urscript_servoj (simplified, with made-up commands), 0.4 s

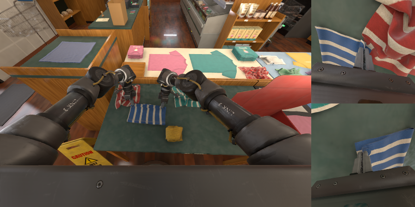R joints 78 -12 -137 31 -55 44 60, 583 -54 825, -24 12 -96, -97 5 24, 2. L joints 79 0 -137 32 -58 45 42, 605 182 830, -24 -10 -96, 97 -5 -24, 2. Torso joints 817. Base. Head 0 54. Camera 124 0 1502, 58 0 -81, 0 -100 0
right: servoj([1.3581, -0.2074, -2.3978, 0.5390, -0.9522, 0.7741, 1.0528])
right: rq_move(249)
left: servoj([1.3779, -0.0087, -2.3970, 0.5546, -1.0150, 0.7828, 0.7307])
left: rq_move(249)
set_torso([0.817])
set_base([0.000, 0.000, 0.0000])
set_head([-0.0008, 0.9500])

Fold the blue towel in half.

right: servoj([1.3465, -0.2178, -2.4218, 0.5123, -0.9378, 0.7939, 1.0542])
right: rq_move(248)
left: servoj([1.3684, -0.0212, -2.4187, 0.5301, -1.0036, 0.8008, 0.7362])
left: rq_move(248)
set_base([0.000, 0.000, 0.0002])
set_head([-0.0018, 0.9490])
